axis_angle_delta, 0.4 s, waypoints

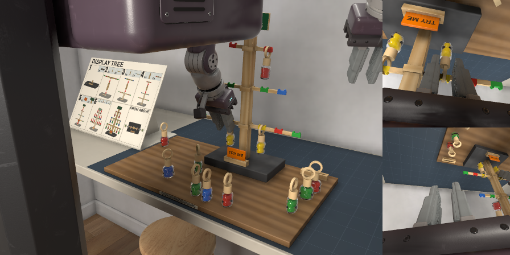R 357 -284 327, 43 26 -86, -49 87 2, 21. L 459 66 133, 50 0 -87, 0 100 0, 23. Base. Camera -295 -415 432, 74 59 -32, 62 -78 -1

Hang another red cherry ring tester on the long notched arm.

right position: 0.0 0.0 0.0
left position: -1.4 0.4 1.3
base: 0.0 0.0 0.0
